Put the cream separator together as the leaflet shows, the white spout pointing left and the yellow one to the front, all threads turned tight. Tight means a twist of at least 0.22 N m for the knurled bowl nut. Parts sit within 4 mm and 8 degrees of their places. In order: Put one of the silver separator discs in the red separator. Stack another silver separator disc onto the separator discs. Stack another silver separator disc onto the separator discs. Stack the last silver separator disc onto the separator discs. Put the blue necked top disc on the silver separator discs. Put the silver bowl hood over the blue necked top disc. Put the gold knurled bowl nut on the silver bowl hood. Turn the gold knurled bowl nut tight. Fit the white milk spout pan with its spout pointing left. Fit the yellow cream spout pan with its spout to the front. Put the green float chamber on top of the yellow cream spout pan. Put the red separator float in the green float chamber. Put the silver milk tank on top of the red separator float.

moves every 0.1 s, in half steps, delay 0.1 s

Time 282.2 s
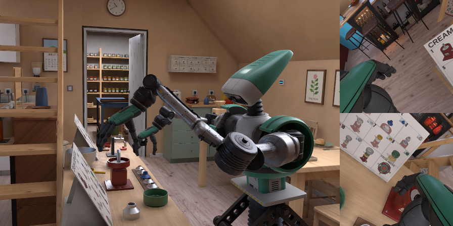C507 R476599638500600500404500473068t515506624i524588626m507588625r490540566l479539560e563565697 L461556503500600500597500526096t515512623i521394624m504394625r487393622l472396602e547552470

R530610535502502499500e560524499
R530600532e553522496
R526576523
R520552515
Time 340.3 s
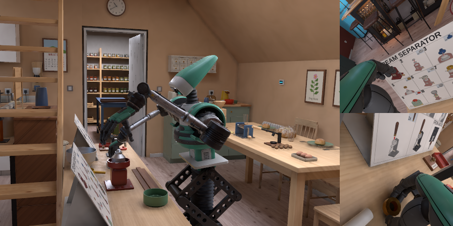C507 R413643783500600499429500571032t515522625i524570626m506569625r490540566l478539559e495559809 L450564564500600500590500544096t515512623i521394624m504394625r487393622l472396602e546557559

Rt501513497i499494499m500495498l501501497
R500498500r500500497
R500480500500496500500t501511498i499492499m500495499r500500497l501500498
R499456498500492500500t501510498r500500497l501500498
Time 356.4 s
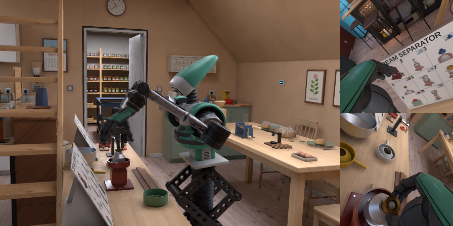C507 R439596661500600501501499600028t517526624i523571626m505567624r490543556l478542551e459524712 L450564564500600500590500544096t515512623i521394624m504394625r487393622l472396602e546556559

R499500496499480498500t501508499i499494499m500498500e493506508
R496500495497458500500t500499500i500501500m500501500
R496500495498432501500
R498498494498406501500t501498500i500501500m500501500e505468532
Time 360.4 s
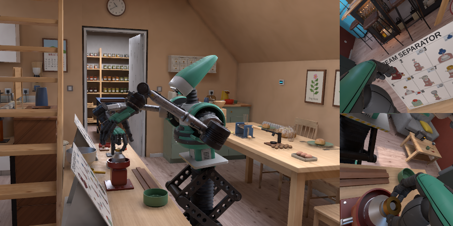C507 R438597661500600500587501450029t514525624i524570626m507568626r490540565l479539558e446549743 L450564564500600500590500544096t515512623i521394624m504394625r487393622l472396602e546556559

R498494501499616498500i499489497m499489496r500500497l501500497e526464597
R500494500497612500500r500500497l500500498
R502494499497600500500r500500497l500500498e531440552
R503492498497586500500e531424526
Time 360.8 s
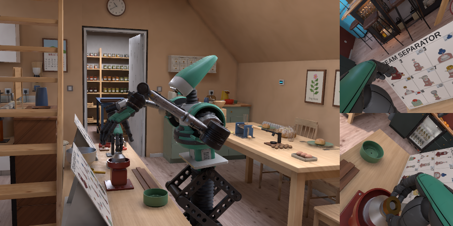C507 R438597661500600501520501402028t515525625i524570625m506567625r490540561l479539555e450542763 L450564564500600500590500544096t515512623i521394624m504394625r487393622l472396602e546557559

R502492496497580500500t503521494m500491497r500500497l500501498e531416504
R503492495497578500500e530418486
R503494495499576498500e518444478
R503494495499578498500t505522494r499501499l500501499e498486478
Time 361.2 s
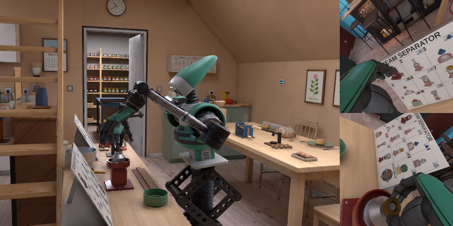C507 R438597662501600500462500408028t513524625i524569625m506567625r491540558l479540553e457526765 L450564564500600500590500544096t515512623i521394624m504394625r487393622l472396602e546557559

R503494495500590500500e478522469
R503494495500604500500
R504494492499614498500t507522494r500501499l500501499
R505496491500618497500
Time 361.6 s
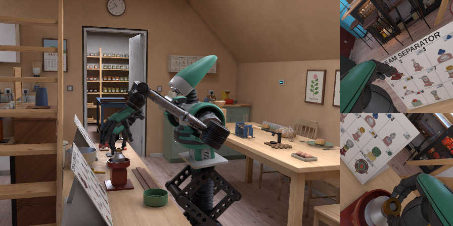C507 R438597662501600500411501454028t512524625i524569625m506567625r490541557l478541552e454526758 L450564565500600500590500544096t515512623i521394624m504394625r487393622l472396602e546556559

R505496491502620499500e500480380
R505498491502620499500r500502499e505490381
R505498491503618498500e510500387
R503498490502618496500e513508400
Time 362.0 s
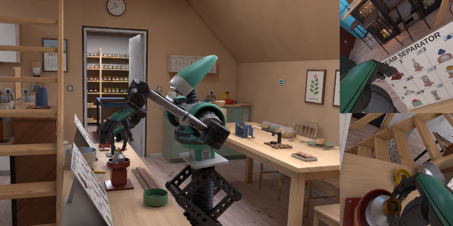C507 R438597662500600499408501539028t512525624i524569625m506568626r490542556l478542551e454522736 L450564565500600500590500544096t515512623i521394624m504394625r487393622l472396602e546556560

R503500490502620496500e511518414
R502500493502620496500t509521494m500489496e515516425
R502500493502604496500
R502500493500580497500e510510461
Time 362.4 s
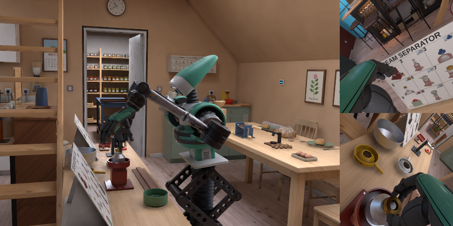C507 R439597662500600500470500595028t515526624i524571625m506568625r490543556l478542551e456525718 L450564564500600500590500544096t515512623i521394624m504394625r487393622l472396602e546556559

R501500494500552497500t505519494i498487497e518492471
hold
hold
R499500496499500498500
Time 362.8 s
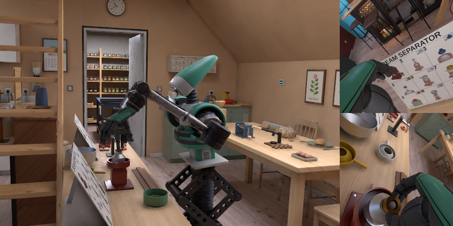C507 R439597661500600500501500600028t517527624i524571625m506568625r490543556l478542551e459525712 L450564564500600500590500544096t515512623i521394624m504394625r487393622l472396602e546557559

R500500500500500500500t502519494
hold
R499500498
hold
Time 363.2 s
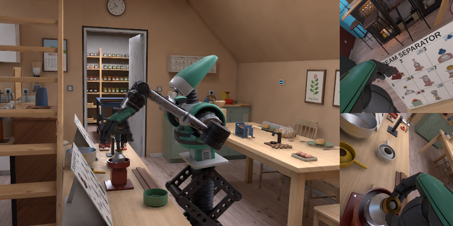C507 R439597661499600501501499600028t516526624i523571625m506567625r490543556l478542551e459524712 L450564564500600500590500544096t515512623i521394624m504394625r487393622l472396602e546557559

hold
R500500497499492498500t501511497i499493498m500495498
R500500497499480498500t500501500i500499500m500499500e492506509
R500498497499458498500t500499500i500501500m500501500
R499498496499434498500t500498500i500501500m500501500
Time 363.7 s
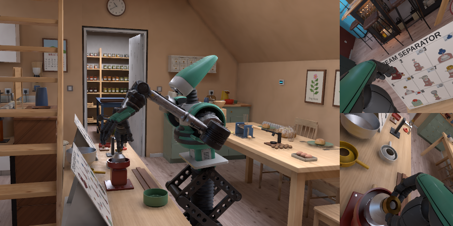C507 R439597661499600500495500600030t516525624i523572625m505568625r490543556l478542551e458525713 L450564564500600500590500544096t515512623i521394624m504394625r487393622l472396602e546556559

R499498496500408500500t500498500i500501500m500502500e504470535
R500498497501388502500t500497500i500501500m500502500
R502498499501380502500t500495500i500504500m501503499r500499502l500499501
R502496499500380503500t499496500m501503499r500498506l500500503
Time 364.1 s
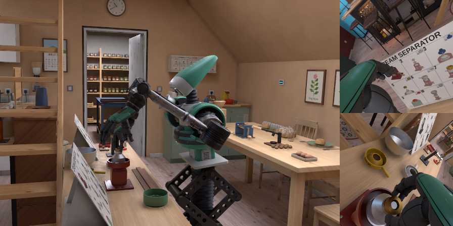C507 R438597661500600500437500578035t516523625i523574625m505573626r490543556l478542551e458520721 L450565564500600500590500544096t515512623i521394624m504394625r487393622l472396602e546557559

R500496500500382503500i500502500m501502499r500499505l500499504
R500498500500382503500i500499500r500499503l501498506e490504607
R500498503500382503500i500497500m500499500r500500502
R498498504500384503500r500500502e497528612
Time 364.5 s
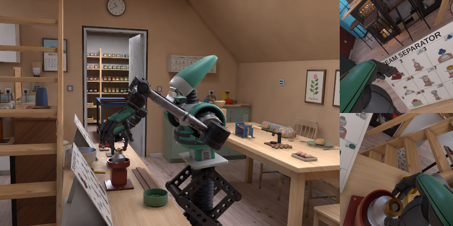C507 R439597661500600500400500500042t516519625i523577625m506576625r490541561l478540556e456518741 L450564564500600500590500544096t515512623i521394624m504394625r487393622l472396602e546557559

R497500505500392503500r500500502l500500502
R495500504500400503500r500500502e502536577
R497500502500410500500r500500502
R496500501500418500500r500500502
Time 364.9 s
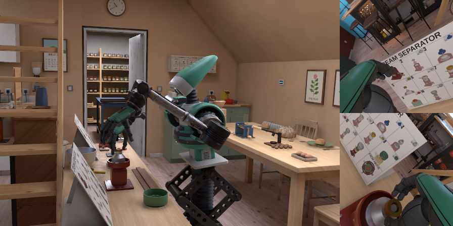C507 R439597661500600500432500427041t516519625i523575625m506575625r490541564l478539559e456525761 L450564564500600500590500544096t515512623i521394624m504394625r487393622l472396602e546557559

R494502502500424500500
R494502502500424500500r500499501e486544508
R497500502500420500500
R498500501498418501500
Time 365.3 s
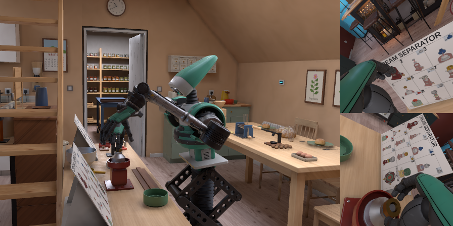C507 R439597661500600501485501401041t515519625i523575625m506574625r490541566l478539559e454533767 L450564564500600500590500544096t515512623i521394624m504394625r487393622l472396602e546557559

R498504501500408500500
R500504500501392502500e470548432
R502502499501382502500
R503502498498380501500e478524395
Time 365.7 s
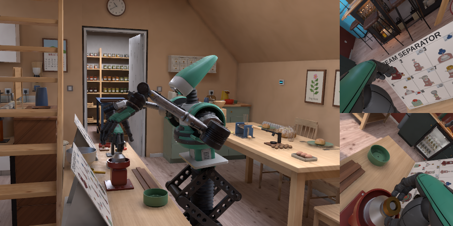C507 R439597661500600500552500414041t515519625i523574625m506574625r490540566l478539559e449546759 L450564564500600500590500544096t515512623i521394624m504394625r487393622l472396602e546557559

R503502498500382500500
R504502499501382502500e498504384
R503502500501394504500
R503500500501414504500
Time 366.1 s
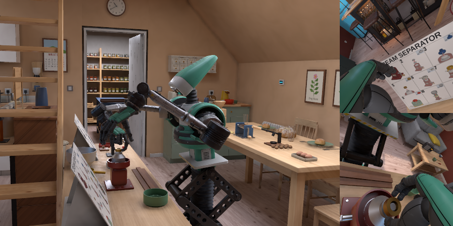C507 R439597661501600499599499485041t515519625i523574625m506574625r490540566l478539559e446550737 L450564564500600500590500544096t515512623i521394624m504394625r487393622l472396602e546557559

R501500502502444503500
hold
R498500501
R498500501501500502500
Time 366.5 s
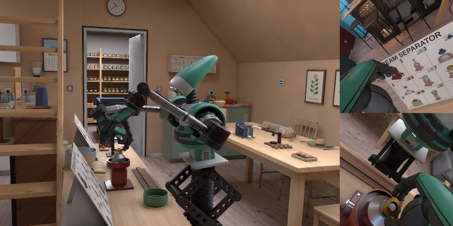C507 R439597661501600499596499528041t515519625i523574625m506574625r490540566l478539559e447550726 L450564564500600500590500544096t515512623i521394624m504394625r487393622l472396602e546557559

hold
Rt500501500i500499500
R500498500500504500500t500507500i500494500m500495501
R500498500500512500500t500512500i500488500m500489501
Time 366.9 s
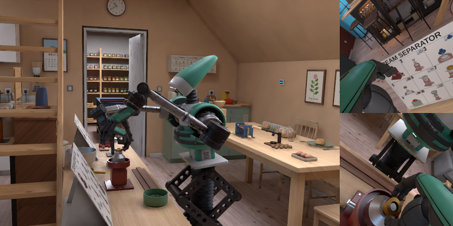C507 R439597661500600500596500528040t516519625i523574625m506574625r490540566l478539559e447550726 L450564564500600500590500544096t515512623i521394624m504394625r487393622l472396602e546557559

R500500500500532500500t500502500i500498500m500497500e497494525
R500500500500556500500t500506498i500499499m500501499r500500499l501500499
R498500501500582500500t502514496i499496498m500499497r500500497l501500497
R498498504499604498500t503520494i499492497m500494497e495498601
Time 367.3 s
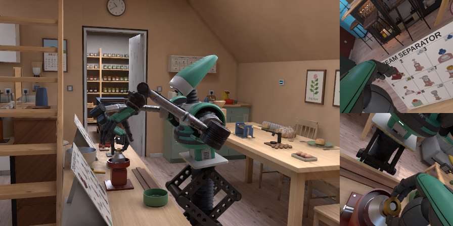C507 R439597661499600500600501497032t514523624i524570625m506570625r490540565l479539559e446549731 L450564564500600500590500544096t515512623i521394624m504394625r487393622l472396602e546556559

R500496503499616498500t504518495r500500497l500500497
R500496503499618498500t504519495i499489497m500493498r500500497e514480611
R501494502499616498500i498488498r500500497l500500498
R501494502497612500500t505518496r500500497l501501498e528456585
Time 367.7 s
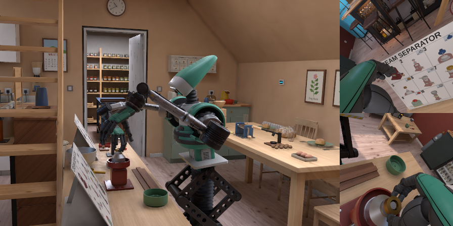C507 R438597661500600501565501424029t514526624i524571625m506569624r490540561l479539555e447548753 L450564564500600500590500544096t515512623i521394624m504394625r487393622l472396602e546557559

R502492499497604500500m500493498r500500497l501501498
R502492499496592498500
R503492498497582500500t504519495r500501498l500500498e531422516
R505492496497578500500e532410495
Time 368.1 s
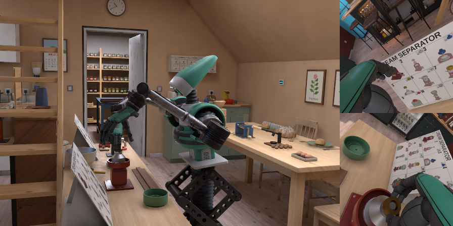C507 R438597661501600500497500400029t515525624i524570625m506568624r491540558l479540553e453538766 L450564564500600500590500544096t515512623i521394624m504394625r487393622l472396602e546557559

R506492495498576501500e528420481
R506494495500576500500r499501499l500501499e510462480
R503494495500582500500e487508477
R503494495499598498500e476520460
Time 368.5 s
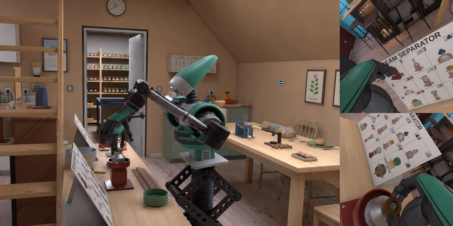C507 R439598662501600501443501418029t513524624i523569625m506568624r490541557l479541551e457524763 L450564564500600500590500544096t515512623i521394624m504394625r487393622l472396602e546556559

R505494493499610498500t507520494r500502499
R504494492500616500500
R505496491501618502500e496476386
R505496491500618500500e504484379
